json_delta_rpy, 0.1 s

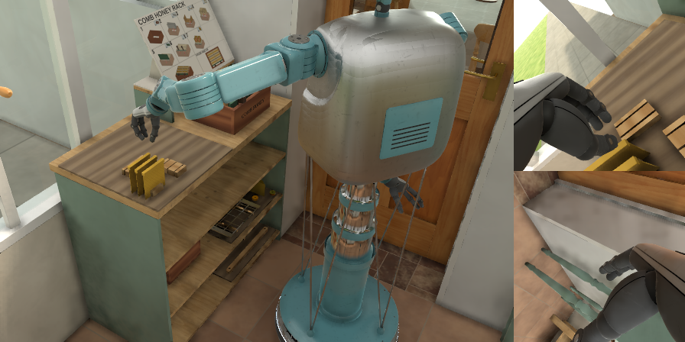R 60 -292 611, -85 -6 -52, 23 -93 -27, 96, tips 15 -12 123, 21 106 124, 4 106 125. L 318 588 970, 2 1 -100, -81 -58 -3, 17, tips 15 -31 125, 23 -63 125, 7 -63 126. Base. Camera -1049 853 1822, 74 -34 -58, -40 -91 3

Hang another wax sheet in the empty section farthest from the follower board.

{"left": {"position": {"x": -7.3, "y": 9.3, "z": -8.0}}}
